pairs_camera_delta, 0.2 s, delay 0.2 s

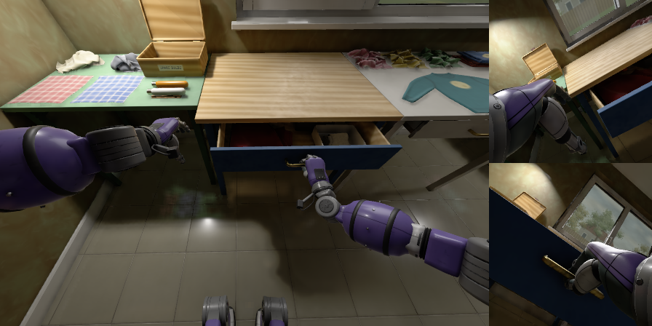R 238 2 663, -2 -20 98, -2 -98 -20, 0, tips 15 41 123, 21 48 125, 4 47 123, -12 48 120. L -187 -57 500, 10 34 93, 3 94 -35, 90, tips 15 6 124, 21 -99 125, 4 -99 125, -12 -99 122. Base. Head 0 53. Camera 1215, 0 -61 -79

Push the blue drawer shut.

R: position x=-2 y=-45 z=+30 rotation rx=-1.4 ry=+0.0 rz=-0.1 grip=+1 thumb thumb_x=+4 thumb_y=+22 thumb_z=-10 index index_x=-1 index_y=-13 index_z=-6 middle middle_x=+0 middle_y=-3 middle_z=-2 ring ring_x=+0 ring_y=+0 ring_z=+0 | L: position x=+0 y=+0 z=+0 grip=+1 thumb thumb_x=+0 thumb_y=+0 thumb_z=+0 index index_x=+0 index_y=+1 index_z=+0 middle middle_x=+0 middle_y=+0 middle_z=+0 ring ring_x=+0 ring_y=+0 ring_z=+0
